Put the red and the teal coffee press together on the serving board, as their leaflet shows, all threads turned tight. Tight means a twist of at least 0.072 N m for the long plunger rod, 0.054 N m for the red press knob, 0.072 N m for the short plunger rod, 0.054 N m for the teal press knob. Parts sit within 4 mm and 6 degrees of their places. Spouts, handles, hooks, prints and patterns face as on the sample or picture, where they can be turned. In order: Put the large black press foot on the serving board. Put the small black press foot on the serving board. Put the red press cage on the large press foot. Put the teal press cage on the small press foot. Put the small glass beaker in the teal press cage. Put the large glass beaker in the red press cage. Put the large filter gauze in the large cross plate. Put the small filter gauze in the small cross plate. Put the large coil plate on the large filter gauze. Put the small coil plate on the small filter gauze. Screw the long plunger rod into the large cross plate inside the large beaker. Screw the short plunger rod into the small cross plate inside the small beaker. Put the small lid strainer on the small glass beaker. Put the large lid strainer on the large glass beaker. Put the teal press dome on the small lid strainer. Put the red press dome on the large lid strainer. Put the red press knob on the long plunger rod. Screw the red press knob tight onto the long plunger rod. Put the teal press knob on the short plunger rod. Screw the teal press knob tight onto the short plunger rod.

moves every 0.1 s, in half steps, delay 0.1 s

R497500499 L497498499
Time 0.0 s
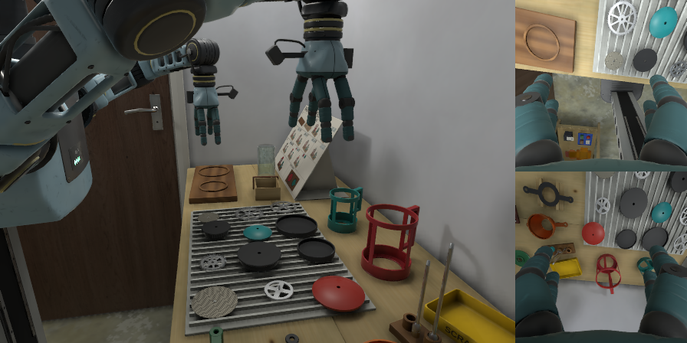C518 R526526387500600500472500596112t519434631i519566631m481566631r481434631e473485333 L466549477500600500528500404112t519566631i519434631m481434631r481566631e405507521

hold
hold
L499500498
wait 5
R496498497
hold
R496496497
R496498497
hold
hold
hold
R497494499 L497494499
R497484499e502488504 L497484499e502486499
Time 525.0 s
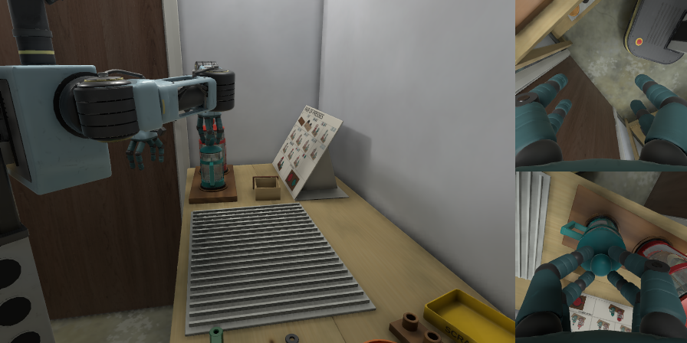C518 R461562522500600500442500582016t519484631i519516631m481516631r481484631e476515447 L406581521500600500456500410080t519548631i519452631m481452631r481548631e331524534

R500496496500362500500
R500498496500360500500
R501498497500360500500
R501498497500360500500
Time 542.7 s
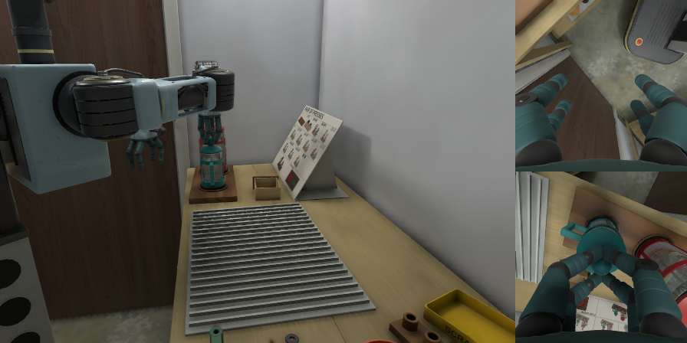C518 R462562522500600500453500588000t519497630i519506631m481506630r481496630e476515447 L406581521500600500456500410080t519548631i519452631m481452631r481548631e331523534

hold
Rt499523485i500464473m500467474
Rt499515490i500473482m500475483r500525483
Rt499500497i500493494m500494495r500505495
Rt499489501i500508500m500508500r500490501
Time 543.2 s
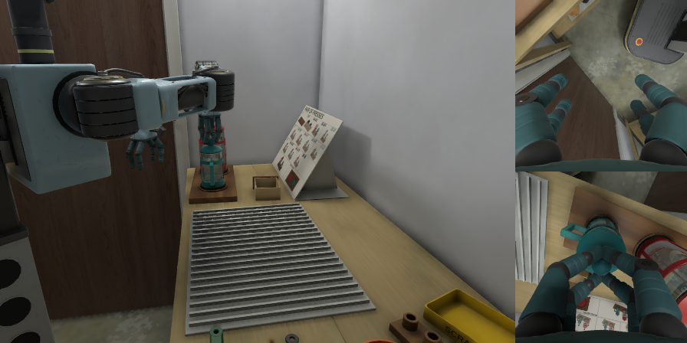C518 R461562522500600500454500589000t519496630i519506630m481506630r481496630e476516447 L406581521500600500456500410080t519548631i519452631m481452631r481548631e331523534

Rt500489502i500510501m500510501r500489501
Rt500491502i500510502r500489502
Ri500508502m500506502r500492502
Ri500503501m500503501r500497501
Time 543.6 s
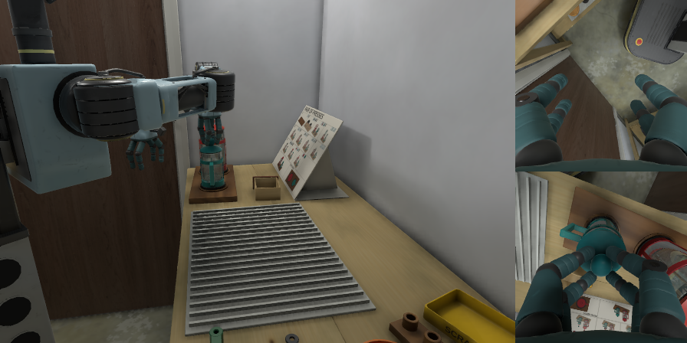C518 R461563522500600499454500589014t519485631i519515631m481515631r481485631e476516447 L406581521500600500456500410080t519548631i519452631m481452631r481548631e331523534

Rm500501500
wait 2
R501496497500454500500
R501492497500406500500
R500492496500374500500
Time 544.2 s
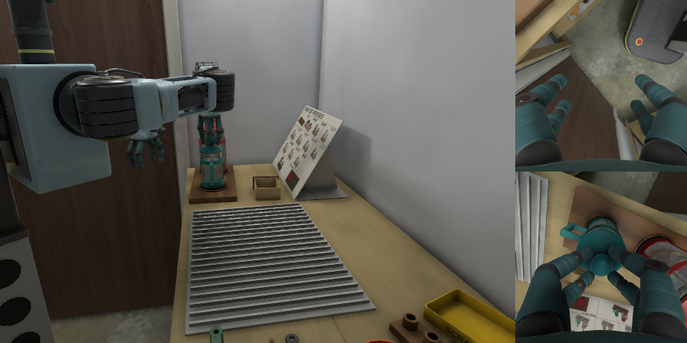C518 R462563522500600499448501586017t519484631i519517631m481516631r481483631e476516447 L406581521500600500456500410080t519548631i519452631m481452631r481548631e331523534

R498494496500364500500
R498498496500360500500
R501498497500360500500
R501498497500360500500
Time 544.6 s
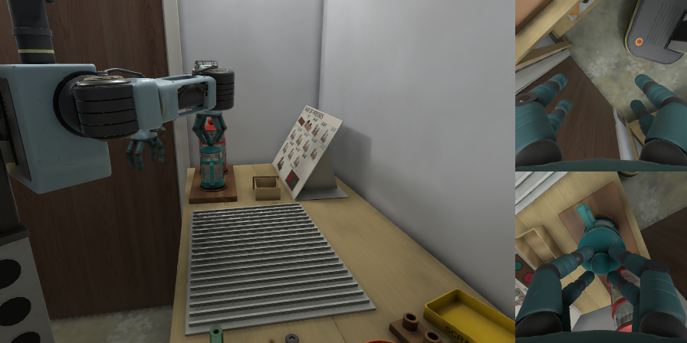C518 R461562522500600499403500524017t519484631i519517631m481516631r481483631e476515447 L406581521500600500456500410080t519548631i519452631m481452631r481548631e331523534

R501498497500360500500
R500498496500360500500
R500498496500360500500
R500500496501360502500
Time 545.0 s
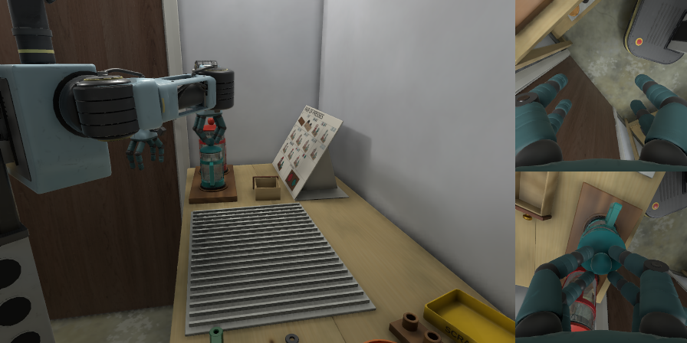C518 R461562522501600499417500444017t519484631i519517631m481516631r481483631e476515447 L406581521500600500456500410080t519548631i519452631m481452631r481548631e331523534

R501500497501360502500
R501500497500360500500
R501498497502360499500
R498498496502360499500
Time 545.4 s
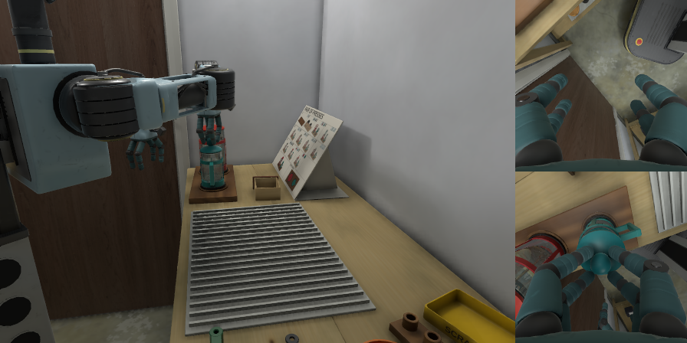C518 R462562522500600500487500401017t519484631i519517631m481516631r481483631e476515447 L406581521500600500456500410080t519548631i519452631m481452631r481548631e331523534

R500498496500360500500
R500498496500360500500
R501500497500360500500
R501500497501360502500
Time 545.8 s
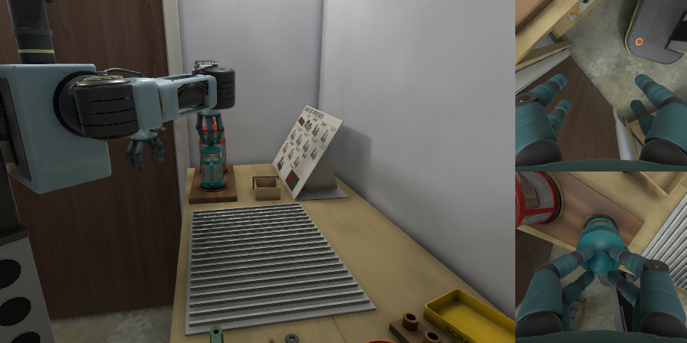C518 R461562522500600500565500424017t519484631i519517631m481516631r481483631e476514447 L406581521500600500456500410080t519548631i519452631m481452631r481548631e331523534

R501500497501360502500
R500498496500358500500
R498498496500358500500
R498498496500360500500
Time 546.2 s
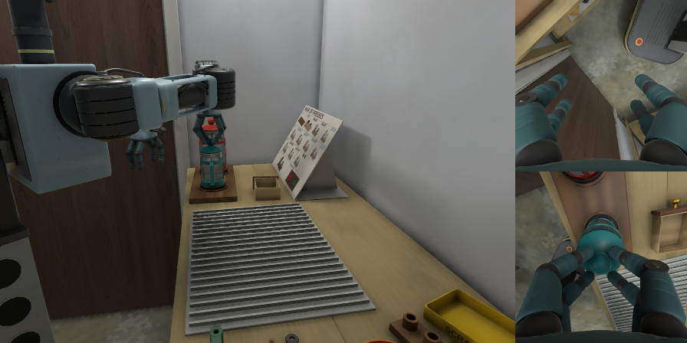C518 R462562522500600500600500498017t519484631i519517631m481516631r481483631e477514446 L406581521500600500456500410080t519548631i519452631m481452631r481548631e331523534

R499498498500360500500
R501500497500360500500
R501500497500360500500
R501500497500360500500
